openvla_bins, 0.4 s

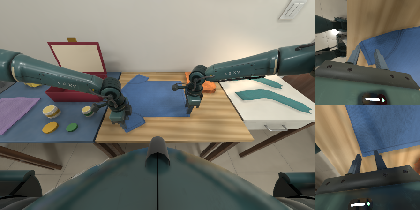R 164 21 567, 1 66 75, 0 -75 66, 38. L -154 84 508, 0 66 75, 1 -75 66, 42. Base. Head 0 49. Camera 1286, 0 -66 -75

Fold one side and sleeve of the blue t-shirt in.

128 129 130 127 128 129 88 128 130 130 128 126 126 97 128 128 128 128 128
